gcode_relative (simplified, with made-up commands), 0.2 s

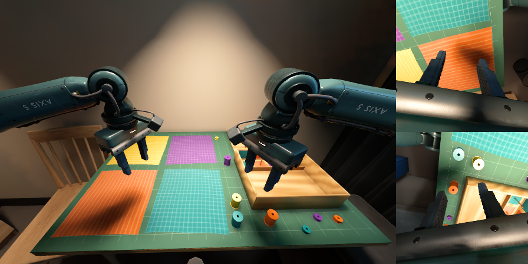R 339 -153 998, 0 0 -100, 90 44 0, 51. L 393 167 997, 0 0 -100, -89 45 0, 51. Base. Head -1 31. Camera 119 -1 1259, 86 -1 -52, -2 -100 0

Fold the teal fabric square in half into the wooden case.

T1 G91 G1 X4.5 Y1.0 Z-1.1 A0.0 B0.0 C-8.2 S50.7
T2 G91 G1 X2.4 Y-0.1 Z-1.2 A0.0 B0.1 C8.0 S51.0
